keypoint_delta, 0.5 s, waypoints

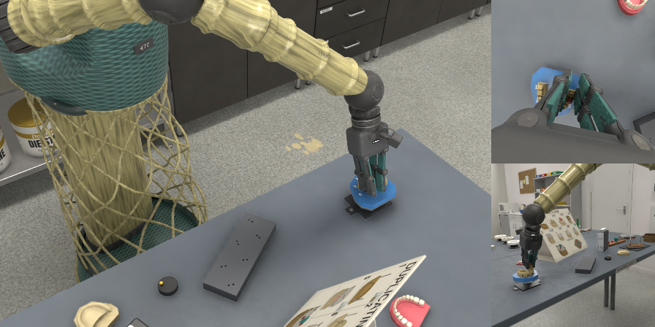R 291 909 875, 18 93 -32, -87 0 -49, 15. Base. Camera 1951, 0 69 72, 100 0 0

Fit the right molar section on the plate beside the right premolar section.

R500508500495499497505499503
